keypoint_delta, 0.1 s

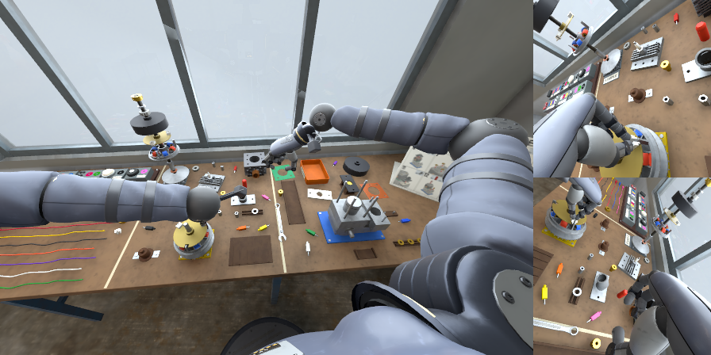R 45 417 454, 0 100 0, -98 0 18, 20, tips 17 22 106, 17 72 108, 6 43 74, -10 40 66, -21 39 60. L -206 491 302, -14 99 -7, 56 2 -83, 0, tips 15 -39 124, 17 -52 126, 6 -43 74, -10 -40 66, -22 -39 60. Base. Head -24 45. Camera 1389, 0 71 71, 100 0 0

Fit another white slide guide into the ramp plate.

R500500500504500499495500501t500500500i500501500m500500499r500500499l500500499 L502505501500500500500500501t500498499i500502499m500500500l501500500 B500500500
